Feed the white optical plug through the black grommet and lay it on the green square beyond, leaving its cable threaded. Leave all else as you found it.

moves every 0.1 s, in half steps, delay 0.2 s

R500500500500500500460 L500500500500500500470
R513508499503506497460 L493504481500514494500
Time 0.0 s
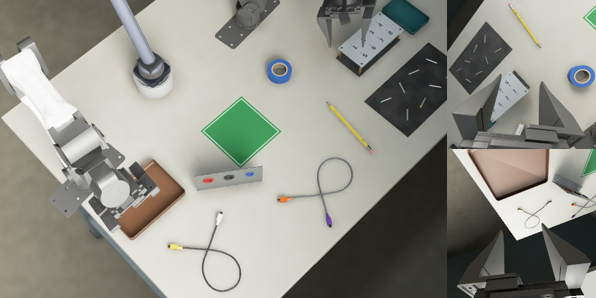C564 R442833378538590481571484568075 L562842482516590460404523514075

R531518496510516492460 L481510454498536484500
R547530494514526488479 L466514425496558474500
R557536497517532484500 L452516407495572467500
R560538499519536482500 L441518403494576464500
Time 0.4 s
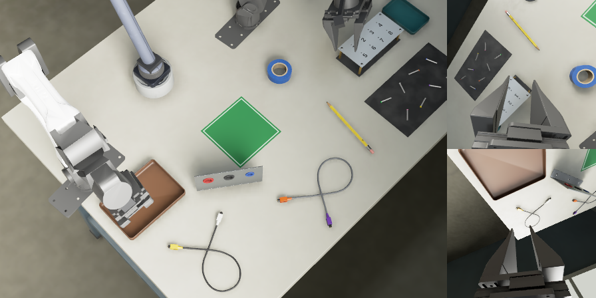C564 R445834377540589480575480563028 L560842477517589457408530526045

R563538501521540483500 L433518402493578462500
R565540500524542484500 L423520406491580461500
R565540500526542485500 L416520409488580460500
R563542501527542487500 L409520414486580460500
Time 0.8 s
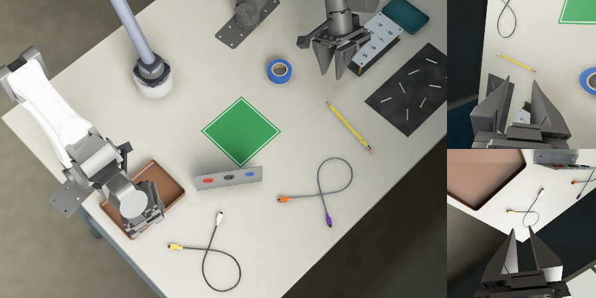C564 R455840376545587480583467544028 L552844462515583447435549558045

R564542502527542491500 L402520419486580460500
R564538504527542493500 L397518425484578459500
R565534502527542498500 L390520430482576460500
R560536504527538504500 L388520437480574461500
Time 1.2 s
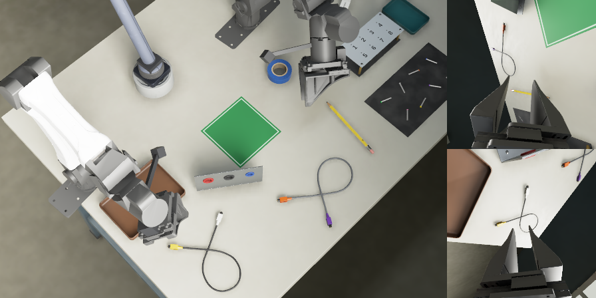C564 R468847376548586481588454511028 L534846443505574433492567573045

R551540508526534511500 L389520443478572461500
R546534507522528517500 L388520452475568465500
R543530506516524519500 L387522459476566467500
R536528505513518523500 L393526465477560470500
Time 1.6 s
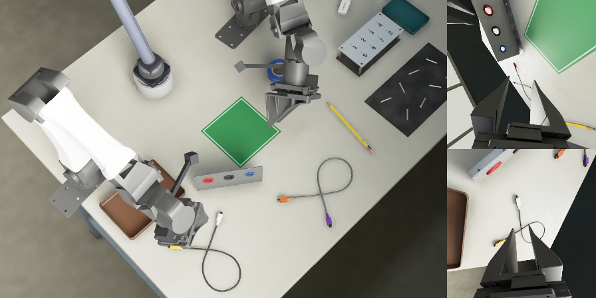C564 R478855377540591487589458481028 L514848432490564423541573555045

R526528505510512526500 L402528471479552474500
R517526506509506527500 L421528469481542480500
R511522506506502526500 L440526464483532485500
R506514504503502518500 L462522470487522490500
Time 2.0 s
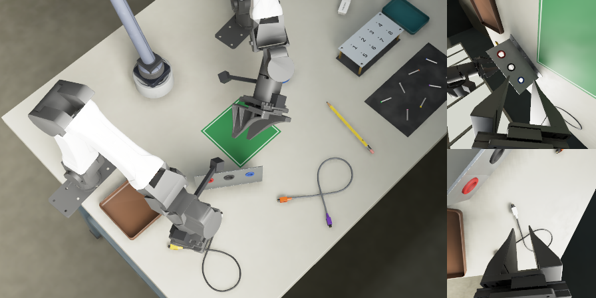C564 R484860378526596492591473469028 L496851424473554421569569523045

hold
R504502500500502504500
hold
R504502499501500502497
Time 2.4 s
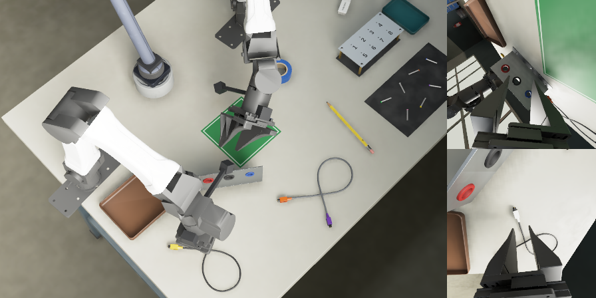C564 R484862379517598494593482468028 L490855421467552421574566512045

R500512504501494502500
R496528517502484499500
R495540519502480499500
R494544517
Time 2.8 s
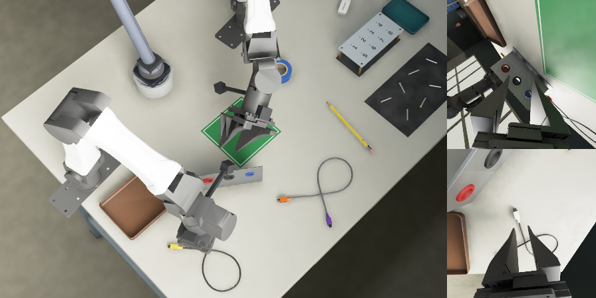C564 R485863380516599495594483470025 L490855421467552421574566512045

R498536512
R499528507
R499524507
R499524507
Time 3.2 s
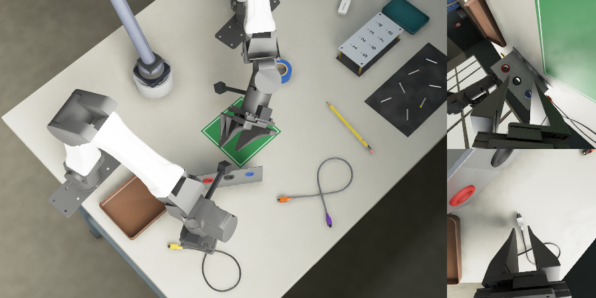C564 R485869381517598496595482476025 L490855421467552421574566512045

R500520506
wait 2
R502492499502498499500
R502474495499498496500
R499484498501498497500
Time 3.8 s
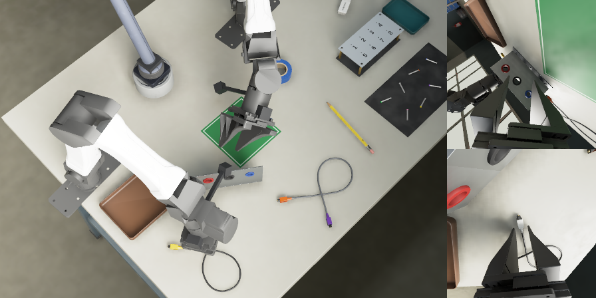C564 R485870381517598496595482476025 L490855421467552421574566512045

R499504496502498499500
R501512497
R502518499
R501520502
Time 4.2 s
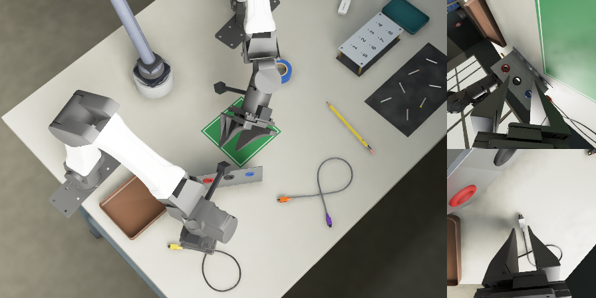C564 R484869381516599497596483476025 L490855421467552421574566512045

R497522503
R495520504
hold
hold
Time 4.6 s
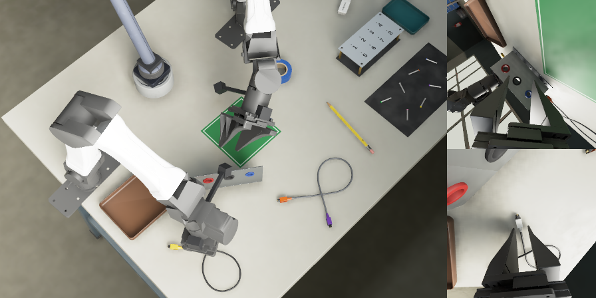C564 R485870380518598496595481477025 L490855421467552421574566512045

R495520504503500503475
hold
hold
hold
hold
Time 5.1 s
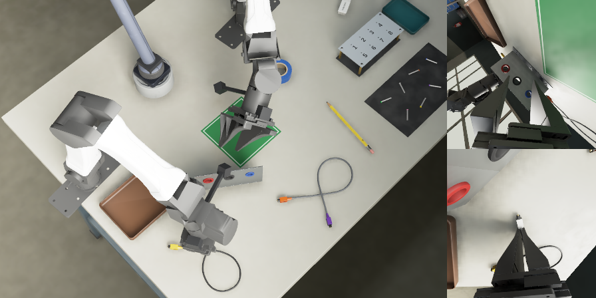C564 R484871381517598496596483476005 L490855421467552421574566512045

hold
R503490503500498494500 L494502491498500501500
R507468506500494485500 L494510491499498503500
R512456508498488475500 L496514491499496503500
R518454508497484465500 L496518491
R520460507497484460500 L494520491501498504500
R519468510498484462500 L493524492501496504500
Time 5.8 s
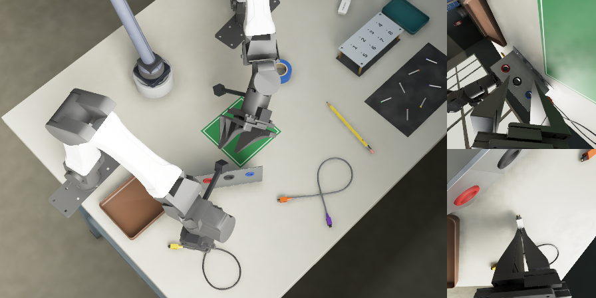C564 R485867382523597497595477480005 L490856419468550420574567512045

R517474515498482464500 L493522492501496504500
R516476519498480464500 L493518492500498504500
R515478520498482464500 L494516491499498503500
R515480522498482464500 L494514491499498503500
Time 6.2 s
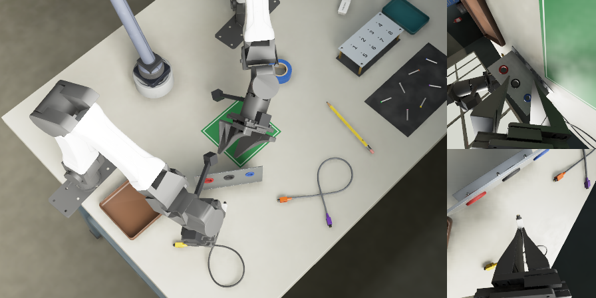C564 R489861383545589498589455490005 L489858417468549419572568513045

R515484522498482464500 L494512491499498503500
R513486523498482464500 L495512493
R512488523498482464500 L494510496
R508488525498482464500
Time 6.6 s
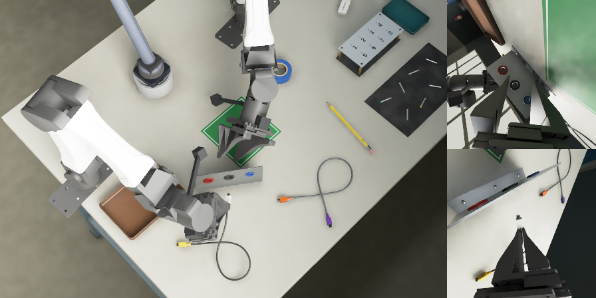C564 R492858387563578504578437500005 L489859415469547418571569512045

R505492528497482467500 L497504497
R500498528500484472500
R499498520499488481500
hold
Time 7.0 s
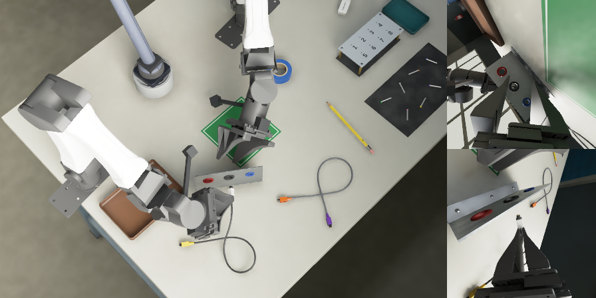C564 R494857391577563510563422508005 L488860415468547418571569513045

hold
hold
hold
hold
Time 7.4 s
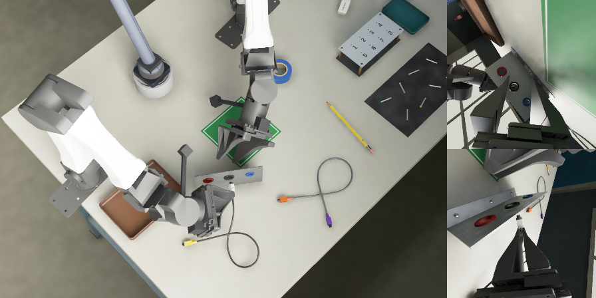C564 R494857393581557513556418511005 L488860415468547418571569513045

hold
R497500510492494497500
R498498516487492494500
R497496519
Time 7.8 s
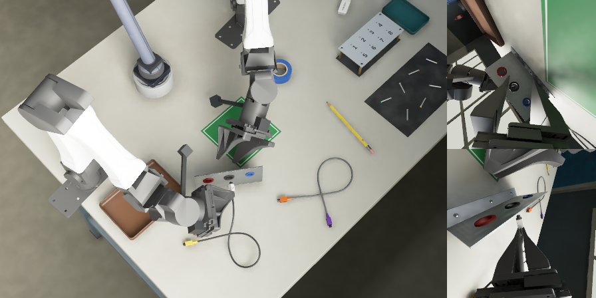C564 R494857393581557513556418511005 L488860415468547418571569513045

R497496520494498496500
R498496516
R498496512
R500496506
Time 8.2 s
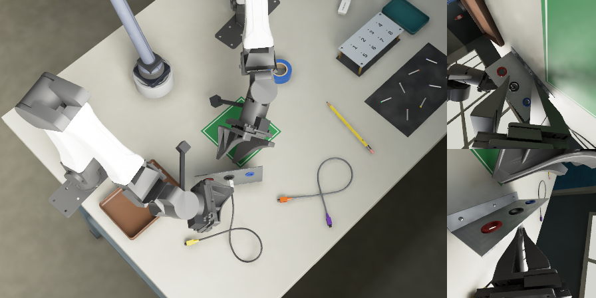C564 R494857397582556513554418516005 L488860415468547418571569513045

hold
hold
hold
hold
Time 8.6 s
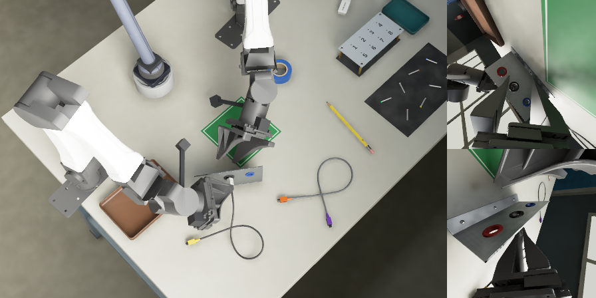C564 R494857397582556513554418517005 L488860415468547418571569513045

R498502501
R497506503500500500500
R499500507499500498500
R500496511
R497496514
R498496516
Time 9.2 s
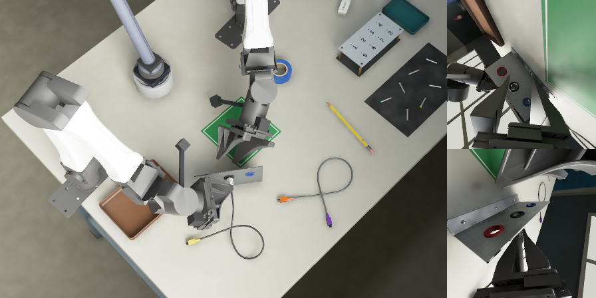C564 R494857398582556513554418517005 L488860415468547418571569513045

hold
hold
hold
hold
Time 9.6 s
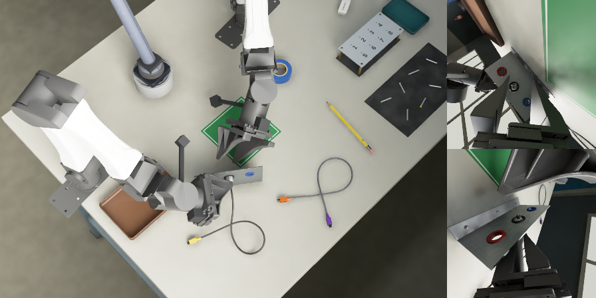C564 R493857400582556513554418517005 L488860415468547418571569512045

R497496510 L502494488501498502477
R498496516 L507486480501498504500
R497496520 L507484474
R498496516 L507486474501500504500
R497496510 L507490475
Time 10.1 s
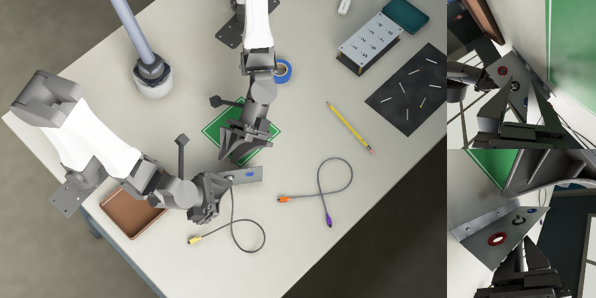C564 R493857401582556513554418517005 L489859414469547418571569513034

L509494475
L508496477503500501500
L507500480
L506500483500500500500
